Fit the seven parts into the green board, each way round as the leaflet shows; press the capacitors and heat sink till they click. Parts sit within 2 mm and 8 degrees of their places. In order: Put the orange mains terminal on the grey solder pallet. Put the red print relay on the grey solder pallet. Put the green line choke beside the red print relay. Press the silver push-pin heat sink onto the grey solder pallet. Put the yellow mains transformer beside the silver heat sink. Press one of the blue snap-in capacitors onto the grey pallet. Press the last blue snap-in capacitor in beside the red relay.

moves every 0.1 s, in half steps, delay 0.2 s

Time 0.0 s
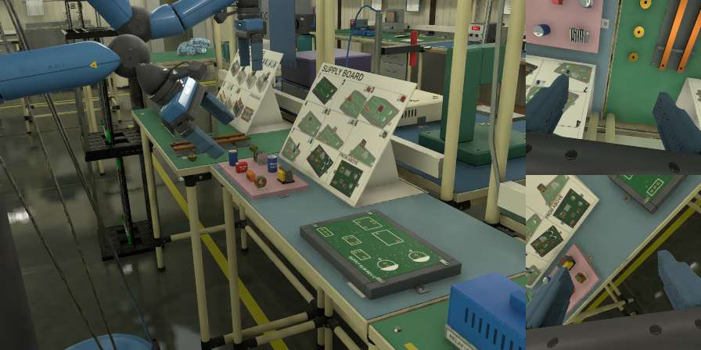C520 R482566492566572521486540410094e367522455 L493551613500600500465500594094e421517587

hold
B503499506
B510496520
B517493533
B518493535
B513495525
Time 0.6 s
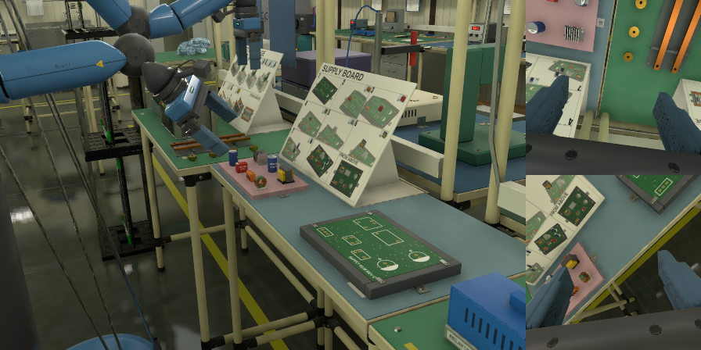C520 R486566498565572525491540409094e375522454 L490550619500600500460500592094e421517590

hold
hold
hold
hold
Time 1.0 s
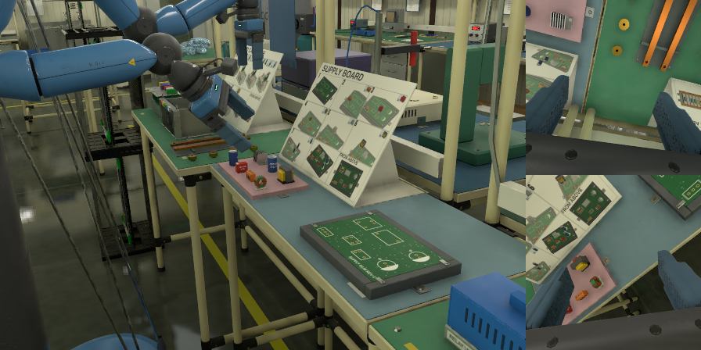C520 R493567503563572528494540408094e381522455 L491551625499600500456500590094e422517592

hold
hold
hold
hold
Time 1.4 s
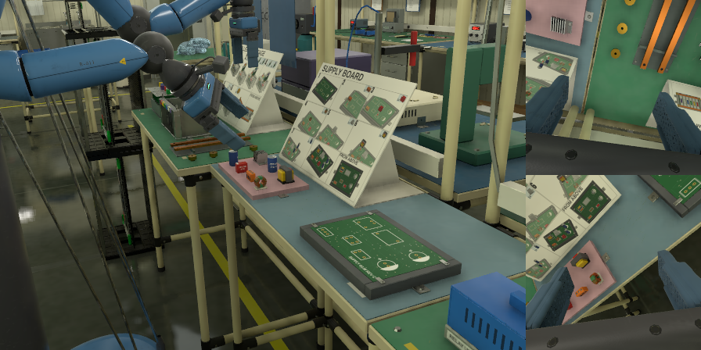C520 R491566503564572528495540409094e381522454 L489550624500600500456500590094e421517592

hold
hold
R497502506508508505460 L492498503500498498500
R500508518517520512460 L487504511502496496500
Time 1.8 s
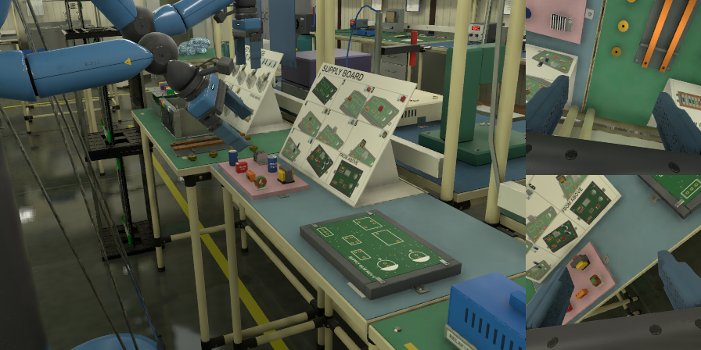C520 R492566503564572528495540409094e381522454 L490551624500600500456500590094e421517592

R503512530530534519460 L478510520505494492500
R504516541540546526500 L467512527505492490500
R501518550545556530500 L455510534507490489500
R497518554547560533469 L446508535508488485500
